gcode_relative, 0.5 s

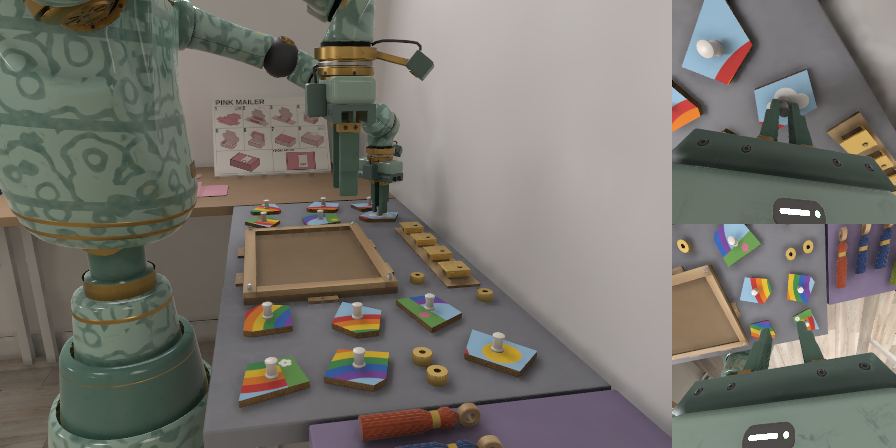R 366 -332 231, -1 -1 -100, 0 -100 1, 36. L 558 269 30, 0 -1 -100, 54 -84 1, 14. Base. Camera 266 -912 357, 15 95 -29, 99 -16 -1

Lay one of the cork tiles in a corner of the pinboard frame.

T1 G91 G1 X-40.8 Y-22.1 Z-66.5 A0.0 B0.1 C-13.2 S35.9
T2 G91 G1 X-11.5 Y-32.0 Z41.3 A0.0 B0.4 C-5.4 S0.0
